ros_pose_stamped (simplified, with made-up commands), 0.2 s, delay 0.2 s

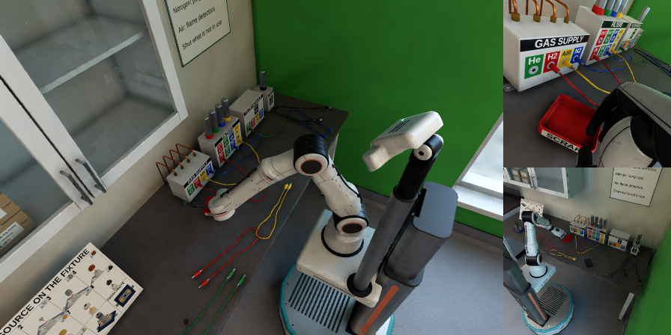R 600 124 889, 20 7 -98, 36 -93 1, 9, tips 24 45 154, 25 89 157, 9 62 105, -14 57 94, -30 56 84. Base. Camera -6 683 2049, 39 -55 -73, -85 -51 -7
pose: {position: {x: 0.5999, y: 0.1237, z: 0.8894}, orientation: {x: -0.977, y: -0.183, z: -0.107, w: 0.017}}
gripper: {position: 0.0088}
thumb: {thumb_x: 0.0239, thumb_y: 0.0451, thumb_z: 0.1545}
index: {index_x: 0.0250, index_y: 0.0885, index_z: 0.1566}
middle: {middle_x: 0.0089, middle_y: 0.0619, middle_z: 0.1052}
ring: {ring_x: -0.0141, ring_y: 0.0574, ring_z: 0.0936}
little: {little_x: -0.0305, little_y: 0.0562, little_z: 0.0837}
base: {forward: 0.0000, left: 0.0000, turn_left: 0.000}

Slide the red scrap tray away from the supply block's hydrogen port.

pose: {position: {x: 0.6160, y: 0.1223, z: 0.8809}, orientation: {x: -0.977, y: -0.183, z: -0.107, w: 0.017}}
gripper: {position: 0.0092}
thumb: {thumb_x: 0.0238, thumb_y: 0.0448, thumb_z: 0.1547}
index: {index_x: 0.0246, index_y: 0.0879, index_z: 0.1564}
middle: {middle_x: 0.0088, middle_y: 0.0622, middle_z: 0.1057}
ring: {ring_x: -0.0137, ring_y: 0.0575, ring_z: 0.0939}
little: {little_x: -0.0297, little_y: 0.0556, little_z: 0.0850}
base: {forward: 0.0001, left: 0.0000, turn_left: 0.000}
